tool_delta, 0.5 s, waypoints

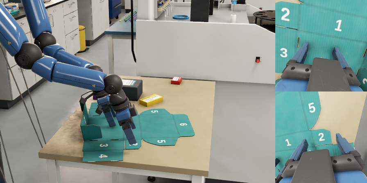R -28 693 1319, 31 95 9, 4 9 -100, 94. L -117 727 1520, 31 95 1, 5 0 -100, 80. Base. Camera 746, 0 37 93, 100 1 0

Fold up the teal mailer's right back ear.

R489495535498500497500 L496498508499499501500 B500500500
